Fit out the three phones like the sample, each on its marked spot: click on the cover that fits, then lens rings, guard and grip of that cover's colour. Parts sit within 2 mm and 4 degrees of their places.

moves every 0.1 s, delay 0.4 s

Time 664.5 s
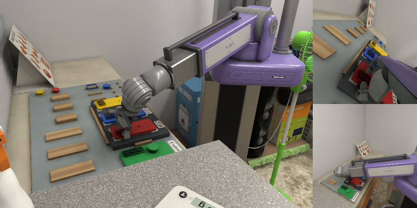C527 R474621431499600501461499592007t517527603i518566603m507532570r492529564l483531557e506566423

hold
hold
Rt502514493i503487493r500500499l501500500
R500500500t500500499i500501500r500501500l499500500
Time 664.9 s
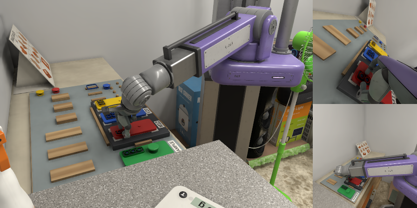C527 R474621431500600500461500592007t516527605i518565605m507532570r492529564l483531557e506565424

Rt500499500r499500500l500500501
R500500500i499501500r499500500l500500501
R500497500t499498500i499502500r500499500l501500500
R500494500t499498500
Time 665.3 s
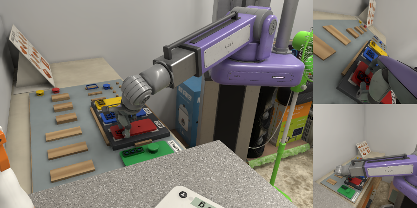C527 R474620431500600500461500592007t517527606i518565605m507532570r492529564l483531557e506565424

Rt499495500i499506500m500500503r500500502l501500502
R501498501t500498499m500502508r500501506l500500506
Rt501499499m500502511l500501509
Rm500502511l500500505
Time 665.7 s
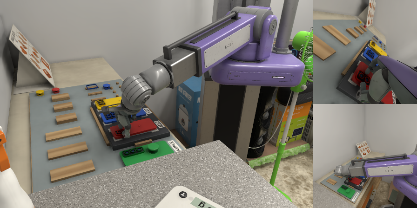C527 R474620431500600500461500592009t517526605i518566605m507532570r492529565l482531557e506565424

Rm500502508r500501503l500500503
R503498503t501504499i501497500m500502506r499502507l500501507
R508495507t501505499i501496500
R515496514i500496500
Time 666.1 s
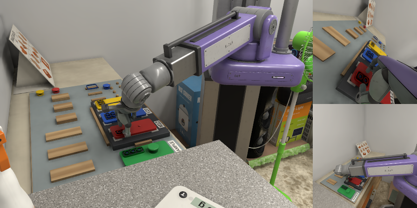C527 R474619432500600500461500592015t516523605i517572605m507534578r492529570l482531562e506564424

R522500520500500499500t500503500i500496500
R522504521i500496500
R517506515t500502501i501496500
R509505508t500502500i500495499
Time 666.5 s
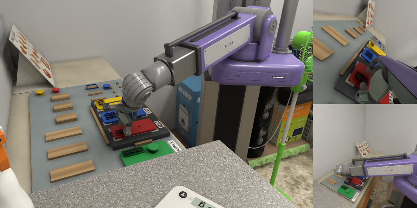C527 R475618433500600500461500592012t517526604i518570605m507536586r491531577l482532569e508563425

R503502503500500500500t500503500i500495499
Rt500503500i500495499
R500500500t500503500i500496499
Rt500503500i500496499
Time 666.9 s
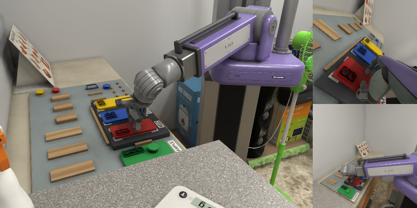C527 R483619440500600500461500592007t517529604i518565605m507536587r491531579l482532570e515564432

Rt500503500i500496499
Rt500504500i500496499
Rt500504500i500496499
Rt500504500
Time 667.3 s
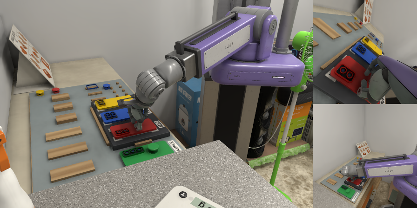C527 R484620441500600500461500592000t517532604i519559604m507536587r491531579l482532570e516564433

Rt500504500i500498500
R500503500
R500506500t500503500
R500508500
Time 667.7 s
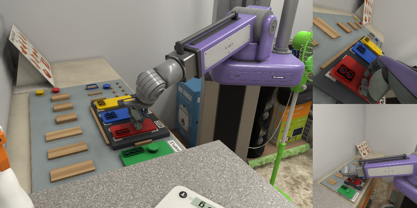C527 R484620441500600500461500592000t517537604i519555603m507536587r491531579l482532570e516564433

R500508500t500503499
R500509500
R500511500
R500511501
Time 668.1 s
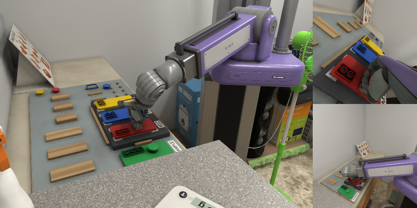C527 R484621440500600500461500592000t517540605i520553603m507536587r491531579l482532570e516565433

R500511501
hold
R500509500t501500501i500499500m500500499r500500499
R500505500t502507497i502493496m500499497r500499496l501500498
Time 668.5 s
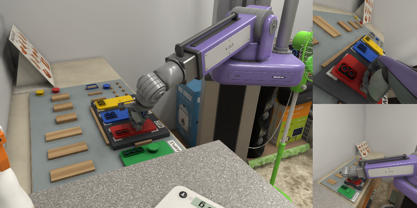C527 R484622440500600500461500592000t517542602i520553601m507536587r491531579l482532570e516566432

R500500500t503514493i503487492m500498496l502499496
R500494500t503516491i503486490m500498496r500499496
R499490500t503517490m500498496r500499496l502499496
R500491500t503517489i503486489m500498496r500499496l501499496
Rm500499496r500499496l501499496
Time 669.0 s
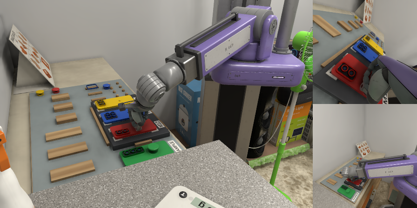C527 R484623440500600500461500592000t517542600i520551600m507535585r491531577l482532569e516566433

Rm500499496r500499496l501500496
Rm500499496r500499496l501500497
Ri504485488m500499496r500499496l501500498
R499496502t503513491i503489490m500500498r500500498
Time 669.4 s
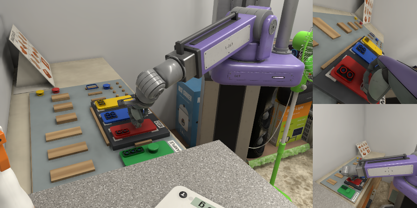C527 R484620440500600500461500592000t517543602i520551601m507533580r491530573l483530563e516564433

R497488505t501498501i500504500m500501503r500501503l500500502
R491486515t499478505i497524505m500502506r500502506l499501506
R482491530t498471506i496531506r500501506l499501507
R475497543i497524504m499503509r500500504
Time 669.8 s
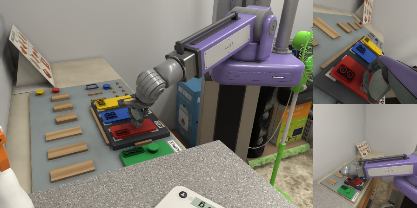C527 R484620440500600500461500592000t517543602i520551601m507532575r492529569l484530559e516564433

R470499550t499489500i498510501m499503507r500501504l499502506
R469500552500499501500t500497499
R468501553
R468501553
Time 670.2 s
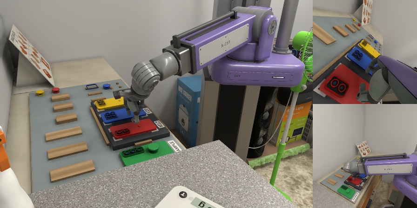C527 R479616449501600500461500592020t515520608i517577607m507534581r492530575l483530565e513561438

R468501552i500499500
R468500553t500501500
R469500553
R469501553501499501500
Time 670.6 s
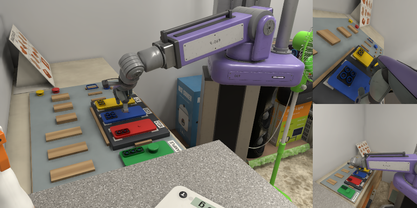C527 R466616469501600499460501592030t515514607i516582607m506536587r492531578l482532570e504560454

R468501552
R468501552
R468500552
R468500553
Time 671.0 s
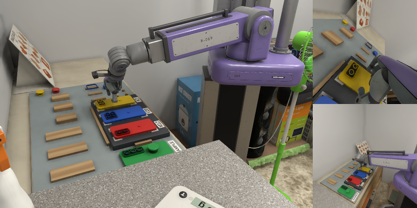C527 R454616490501600499460501592029t515515607i516581607m506536587r492531578l482532570e493561471

R468500553
R468500553
R468500552501499501500
R470503549
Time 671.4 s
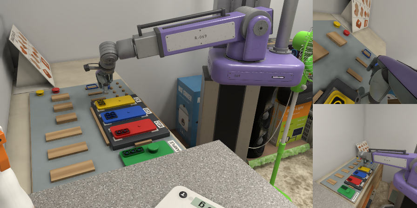C527 R441617511501600499460501591028t515515607i516581607m506536587r492531578l482532570e482562488

R473508544
R481513532
R490516516
R498513504
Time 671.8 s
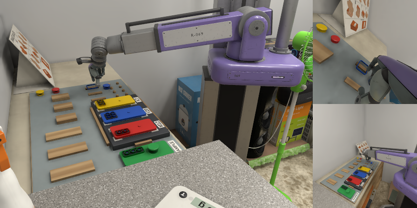C527 R429617532501600499459501591028t515515607i516581607m506536587r492531578l482532570e469562505

R500507499
hold
hold
hold
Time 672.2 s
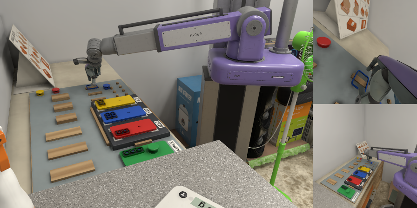C527 R422622543500600500459501591028t515515607i516581607m506536587r492531578l482532570e461566516

hold
hold
R501499499
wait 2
R502503499
R503506499
R502507499
R501505500
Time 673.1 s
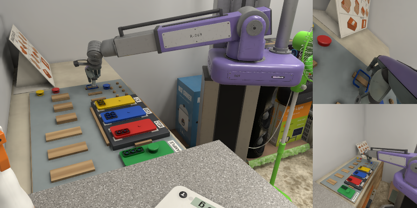C527 R422624543500600500459500591028t515515607i516581607m506536587r492531578l482532570e461568516

hold
hold
hold
Rt501504499i501496498
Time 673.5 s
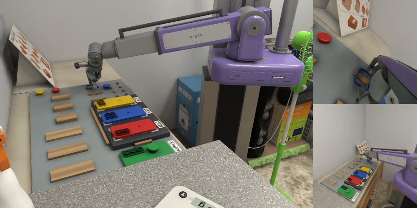C527 R422626543500600500459500591028t515515607i516581607m506536587r492531578l482532570e462570516

Rt501505498i501495498
hold
Rt501500500i500501500
Rt500502500i500498499m500499498r500500498l501500499
Rt500503500i500497499m500498496r500499496l501499497
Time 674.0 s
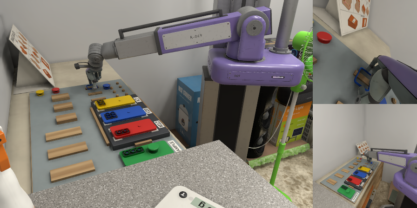C527 R423626543500600500459500591025t516517607i516579606m506536587r492531578l482532570e462571516

R501496499t500506498i500494498m501498496r500499496l501499496
R501491499t501506498i501494498m501498496r500499496l501499496
R502483497t500507498i501493498m500498496r500499496l501499496
R503473493t500508498i501491498m500498496r500499496l501500496
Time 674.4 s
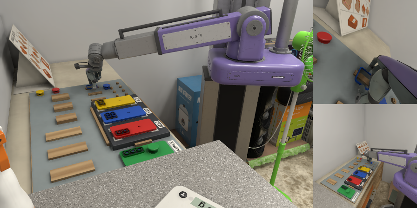C527 R423626543500600500459500591022t516519606i517577605m506536586r492531577l482532569e462571516

R509472481i501490497m500499496r500499496l501500497
R516479465t500509498m500499496r500499496l501500497
R521489453t500510497i502489496m500499496r500499496l501500497
R523495448m500499496r500499496l501500497
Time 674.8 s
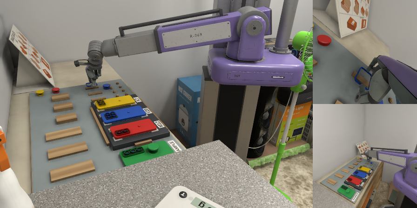C527 R423622542500600500459500591020t517520606i516577605m507533580r492530573l483531564e462568516

R524498447
R524500447m500500497r500500497l500500498
R524500447
R524500447
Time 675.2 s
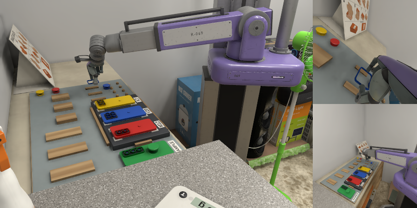C527 R429615528500600500459500591019t517520606i516577605m507532575r492528568l483531560e468561506

R524500447m500501498r499501498
R524500447
R524500447
R524500447
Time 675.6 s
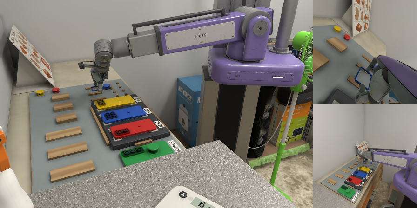C527 R438615507500600501459499591019t517520606i517577605m507532572r492528565l483531557e477560488

R523500446
R523500447
R522500450
R521500454
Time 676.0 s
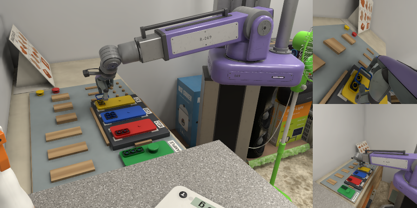C527 R448615487499600501459499591020t517520606i517577605m507533570r492529565l483531557e486560471

R515503466
R508509482
R502511495
hold
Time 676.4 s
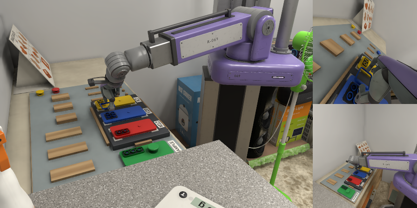C527 R457615466499600501459499591020t517520606i517577605m507533570r492529565l483531557e493560455

hold
hold
hold
hold
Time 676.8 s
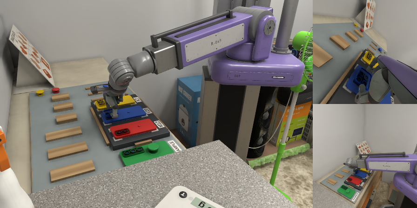C527 R459618459500600500459500591020t517520606i517577605m507533570r492529565l483531557e496562448

hold
R500500500
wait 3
R501502500
R501505500500499500500
R501505499
R501503499
R500502500
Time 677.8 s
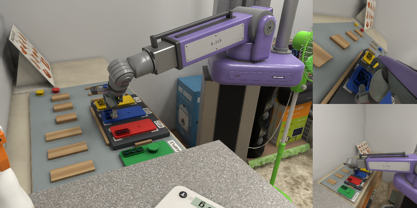C527 R459618460500600500459500591020t517520606i517577605m507533570r492529565l483531557e496563448

R500502500
hold
hold
R500504500t501516495i503483494m500500501l501500501
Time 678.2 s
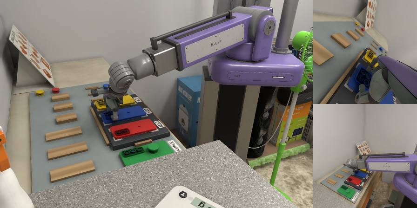C527 R460620459500600500458500591020t517520606i517577605m507533570r492529565l483531557e496564448

R500508500t502522492i504477490
R500511500t502523491
R500513500i504477490m500500499r500500498
R500514500l501500500
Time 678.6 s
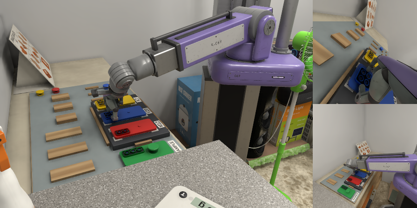C527 R460620459500600500458500591020t517520606i517577605m507533570r492529565l483531557e496565448

R500515499
hold
R499514499
R499510499
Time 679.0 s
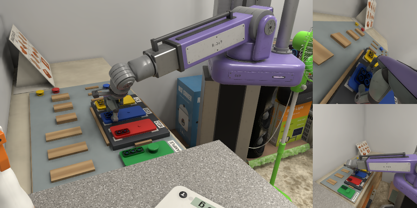C527 R460621460499600501458499591020t518520606i518577604m507533571r492529564l483531557e496566447

R499506499
R499501500
R499498500
R499498500
hold
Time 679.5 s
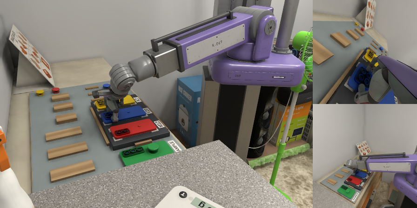C527 R460621460499600501458499591019t518520606i518577603m507533570r492529564l483531556e496566447

hold
Rt500513496i501488496r500500499
R499500499t500499500i500500499r500500499l500500499
R499501499i500501500r499500500l499500500
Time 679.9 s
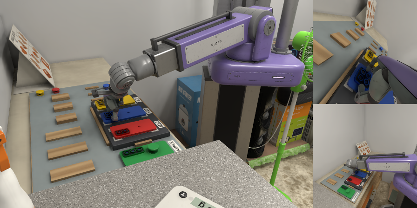C527 R460620460500600500458499591019t518520607i518576605m507533570r492529564l483531556e496565448

Rr499500500l500500501
R500496500t500499501i500502500r500500501l501500501
R500490500t500498501i500502501r501500500l501500500
R500483500t499496501i499503502m500500504r500500503l501500503
R501479500t499497500i499501501m500502510l500499506
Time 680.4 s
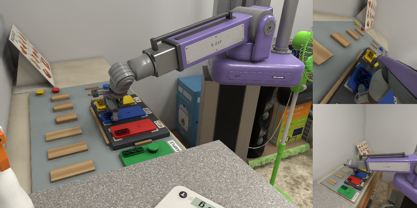C527 R460621459500600500458500591020t518520607i518577605m507533570r492529564l482531556e496565448

R501480500i499500500m500502511r499502509l500500506
R501484500t499500499i499500500m500503510l500500506
R500491500i499500500m500502507r500501505l500502508
Rr500501505l500502507
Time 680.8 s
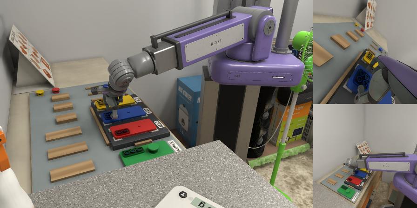C527 R459617459500600500458500591024t518517608i518579606m507532571r492529565l483531557e496562448

Rm500501503r500501503
Rr500501502
Rl500501502
Ri500501502
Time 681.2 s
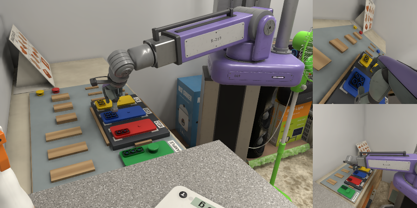C527 R460611459500600500458500591027t516516607i516580606m507535584r492530574l482530565e497557448

Rt501496506i501507508m499506511
Rt502488512i503515513m498525529
Rt501479513i505518510m499547533
Rt498479508i505516504m501557522
Ri505509501m502544508
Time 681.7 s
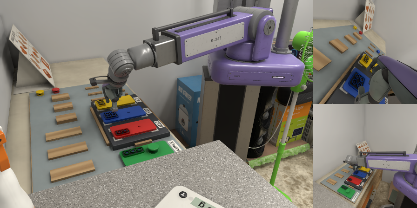C527 R460611459500600500458500591028t516516607i516581607m507537587r492532578l482532570e496557448

hold
Rm500509499
hold
R497500503500499500500t500504500i500497501m500497500
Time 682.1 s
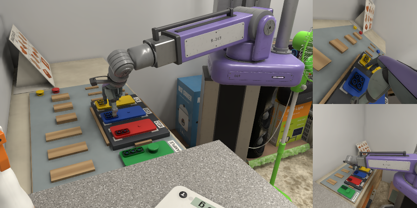C527 R460611459500600500458500591087t516494622i521602619m506590623r492532578l482532570e496557448

R490500508500497500500t500508500i500494502m500492500
R479499515500495500500t500511500i500491502m500489500
R469499521500492500500t500511500i500490503m500489500
R460499527500491500500t500511500i500492502m500489500
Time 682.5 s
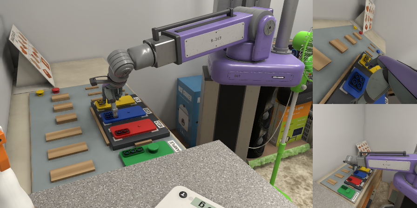C527 R459611459500600500458500591093t515491622i524604619m506605623r492532578l482532570e496557448

R456500530500490500500t500511500i500492501m500489500
R453500532500489501500t500509500i500492501m500489500
R453500533500488501500t499507500i500490500m500489500
R453500533500489501500t499505500i500490500m500495500
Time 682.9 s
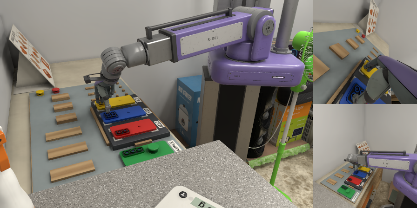C527 R450611466501600500451500587074t515503622i524593622m506592623r492532578l482532570e491557453

R452500533500489501500t500505500i500497500m500496500
R452500532500489501500t500504500i500497500
R453500532500489501500t500499500i500497500m500499500
R453500533500489501500t500500499i500497500
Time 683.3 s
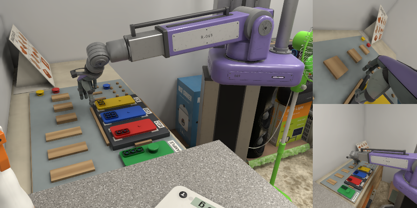C527 R431611479501600500438501578051t515514622i524581623m506578623r492532578l482532570e477557465

R453499533500489501500t500498500i500499500m500499500
R452499532501488501500t501506499i500496500m500496499r500499498l500500499
R452499532501488501500t500501500i500500499m501500500r499500500l500500501
R452500532500489501500t500501500i500501500m500501500l500500501
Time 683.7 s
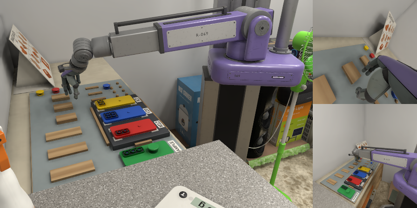C527 R412611492501600499427501568044t515517622i524577623m506576623r492532578l482532570e461557478

R453499532500489501500
R453499532500489502500m500501500
R453499532500489502500
R456503530500490501500
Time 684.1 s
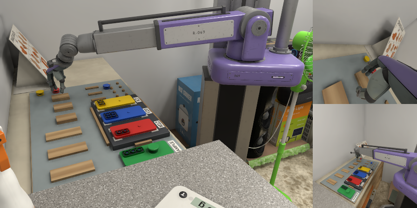C527 R393611505502600500417501556040t515520622i524575623m506575623r491531578l482532570e445558492

R462509526500491501500
R474514518500493501500
R487515508
R496512502
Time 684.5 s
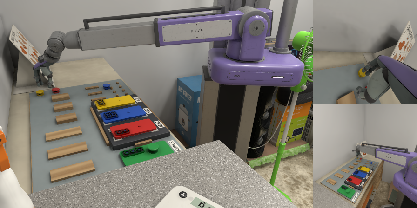C527 R374612518501600500410501543042t515519622i524576623m506576623r491532579l481532571e428558506

hold
hold
hold
hold
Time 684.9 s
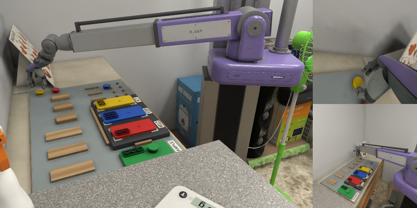C527 R365617525500600500406500535042t515519622i524576623m506576623r491532579l481532571e417563516

hold
hold
R501499499
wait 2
R502503499
R503508500
R502510500
R501507500
R501504499
